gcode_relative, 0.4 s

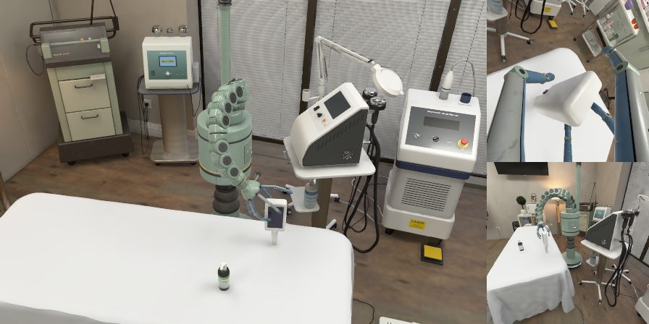R 388 -401 876, 69 17 -70, 24 -97 0, 95, tips 0 -54 192, 107 -35 187, 31 43 192, -31 43 192, -129 -42 172. Camera 770 -2056 2302, -25 79 -56, 95 31 0

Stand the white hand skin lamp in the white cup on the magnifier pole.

G91 G1 X1.7 Y0.5 Z-1.6 A0.0 B0.0 C0.0 S91.4
M100 (thumb) 0.0 2.8 0.0
M100 (middle) -2.2 -1.5 0.0
M100 (ring) 2.2 -1.5 0.0
